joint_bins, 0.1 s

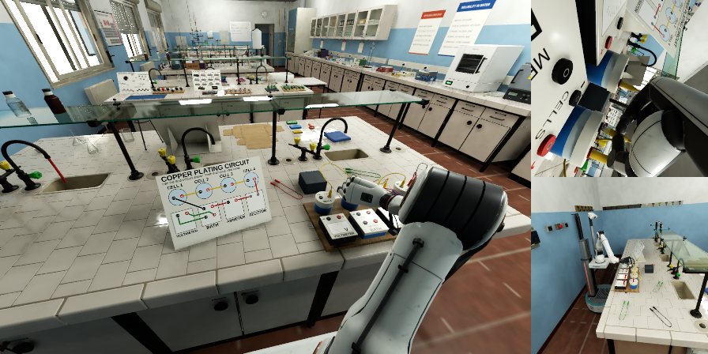R joints 53 30 105 71 80 126, 652 -376 1034, 90 -32 -30, 34 94 2, 0, tips 25 53 155, 26 79 157, 9 64 90, -14 61 81, -31 60 73. Torso joints 516. Base. Camera 27 138 1599, 80 -15 -59, -18 -98 0

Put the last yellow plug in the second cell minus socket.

128 128 129 128 128 127 0 128 128 128 128 128 128 128 128 128 128 128 128 128 128 128 128 128 128 128
